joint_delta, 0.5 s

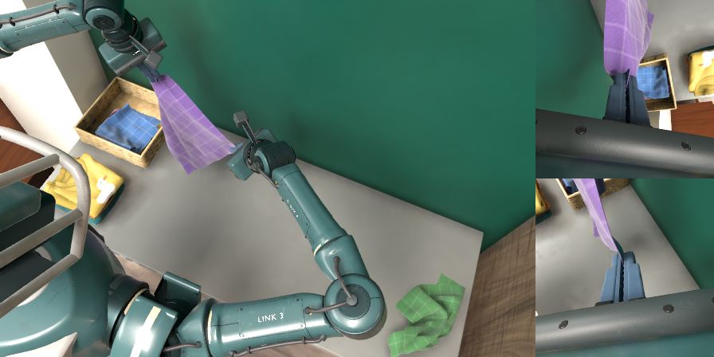R joints 131 60 -126 117 -65 40 -26, 471 -158 1062, 38 56 -74, 91 -36 19, 2. L joints 120 20 -87 79 107 -96 119, 492 45 1196, 23 -10 -97, -80 55 -25, 2. Torso joints 371. Base. Camera -15 -396 1911, 46 15 -88, 39 -92 5

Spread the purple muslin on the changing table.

R508413557376529699416498 L480504492492489518508498 T501
